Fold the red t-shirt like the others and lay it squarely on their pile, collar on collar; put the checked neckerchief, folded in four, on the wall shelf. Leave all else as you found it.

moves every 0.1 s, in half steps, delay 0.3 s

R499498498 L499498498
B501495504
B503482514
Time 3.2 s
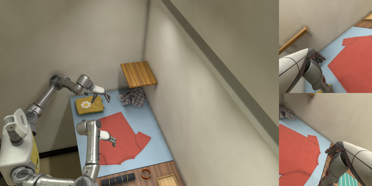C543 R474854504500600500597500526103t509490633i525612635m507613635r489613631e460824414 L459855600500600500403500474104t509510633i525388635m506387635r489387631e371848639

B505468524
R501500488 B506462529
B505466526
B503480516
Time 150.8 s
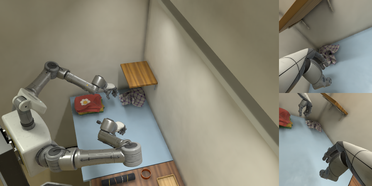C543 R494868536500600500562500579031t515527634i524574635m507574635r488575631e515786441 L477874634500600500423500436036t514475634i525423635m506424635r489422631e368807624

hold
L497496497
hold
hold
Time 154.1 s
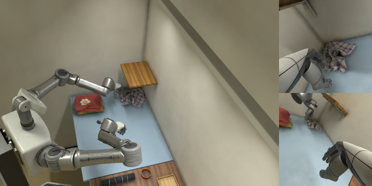C543 R494868537500600500562500579031t515527634i524574635m507574635r488575631e515786441 L491886649501600500442501419043t514479634i524419635m506420635r489419631e387817617

L527516481503524497500i500499500r500501500
L524520485503524497500t500499500i501500500m500501500
L519522489503524497500
L513522494501518497500i500501500
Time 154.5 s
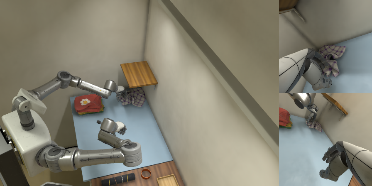C543 R494868537500600500562500579031t515527634i524574635m507574635r488575631e515786441 L498890645503600502429504430043t514479634i524420635m506420635r489419631e391820615

L507524497
L505528498500502500500e520516482
L503528497
L503526497
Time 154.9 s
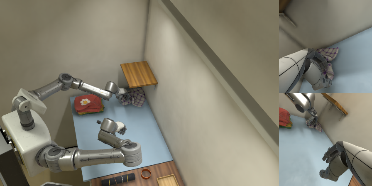C543 R494868537500600500562500579031t515527634i524574635m507574635r488575631e515786441 L502894644504600503421505439042t514478634i525420635m506420635r489420631e393823613

L502526499
L499522498
L497520499
L497512499
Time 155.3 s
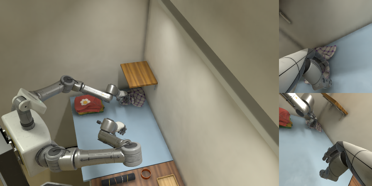C543 R494868537500600500562500579031t515527634i524574635m507574635r488575631e515786441 L503901644504600503420505440041t514478634i525421635m506421635r489420631e395826611

hold
hold
Lt500499500i500501500m500502500r500501500
L500498500t501496500i500504500m500504500r500504500
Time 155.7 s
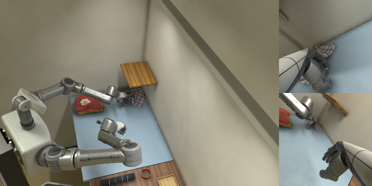C543 R494868537500600500562500579031t515527634i524574635m507574635r488575631e515786441 L503904644504600503420505440041t514478634i525421635m506420635r489420631e396829609

Lm500505500r500505500
L500498500t501496500i500504500m500505500r500504500
L500498500t501496500i500504500m500504500r500504500
Li500504500m500505500r500504500
L499498498t501497500i500504500m500504500r500504500
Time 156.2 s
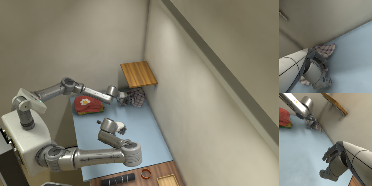C543 R494868537500600500562500579031t515527634i524574635m507574635r488575631e515786441 L503904644504600503420505440034t514475634i525424635m506425635r489424631e397829609

L500498500t501497500i500504500m500505500r500504500
Lt501497500i500504500m500504500r500504500
L500498500t501496500i500504500m500505500r500504500
Li500504500m500504500r500504500
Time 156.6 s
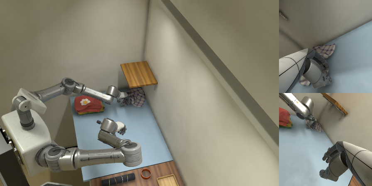C543 R494868537500600500562500579031t515527634i524574635m507574635r488575631e515786441 L504904645504600503420505440026t515471634i525429635m506430635r489429631e397829608

L500498500t501495500i500504500m500505500r500504500
Li500504500m500504500r500504500
L498498501t501496500i500504500m500505500r500504500
L498498501t501497500i500504500m500505499r500504500
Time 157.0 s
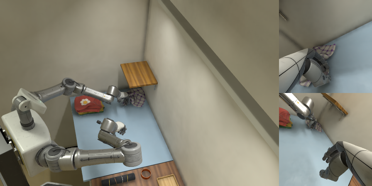C543 R494868537500600500562500579031t515527634i524574635m507574635r488575631e515786441 L505904645504600503420505440015t516467634i525435635m506436636r489435631e398829608

L500498500t501497500i500504500m500506499r500504500
Lt501497500i500505500m500505500r500504500
Lt501496500i500505500m500504500r500504500
Li500505500m500505500r500504500
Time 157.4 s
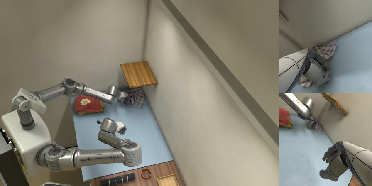C543 R494868537500600500562500579031t515527634i524574635m507574635r488575631e515786441 L505904646504600503420505440007t516463634i525439635m506441635r489439631e399829607

Lt501496501i500505500m500505500r500504500
Lt501495500i500505499r500504500
Lt501494500r500504500
Lt501492499
